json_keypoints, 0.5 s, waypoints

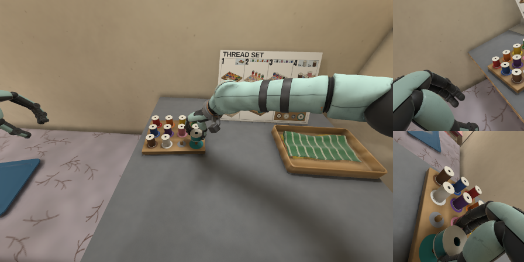R 608 3 76, 1 -2 -100, 53 85 -1, 37, tips 13 13 104, 18 63 105, 3 62 105. L 477 367 231, 0 -33 -94, -100 -3 1, 36, tips 13 -15 104, 18 -64 105, 3 -64 105. Base. Head 0 28. Camera 224 1 455, 73 0 -69, 0 -100 0
{"right": {"points": [607.4, 4.9, 195.8, 593.1, -21.7, 76.2, 623.4, 27.0, 75.5], "thumb": [12.9, 12.7, 104.4], "index": [18.1, 62.8, 105.3], "middle": [3.1, 62.5, 104.9]}, "left": {"points": [476.9, 406.5, 344.6, 449.2, 366.1, 231.5, 505.4, 368.0, 231.0], "thumb": [12.8, -14.8, 104.5], "index": [18.2, -63.6, 105.2], "middle": [3.2, -63.7, 105.3]}, "base": [0.0, 0.0, 0.000], "head": [0.000, 0.489]}

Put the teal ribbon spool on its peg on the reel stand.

{"right": {"points": [604.7, 1.5, 186.0, 598.9, -16.0, 65.5, 621.3, 20.1, 66.7], "thumb": [13.8, 26.4, 102.3], "index": [16.9, 53.8, 104.1], "middle": [4.1, 57.5, 103.9]}, "left": {"points": [477.0, 406.6, 344.4, 449.1, 366.2, 231.3, 505.9, 368.1, 230.9], "thumb": [13.0, -15.5, 104.5], "middle": [3.3, -64.4, 105.4]}, "base": [0.1, 0.0, 0.000]}
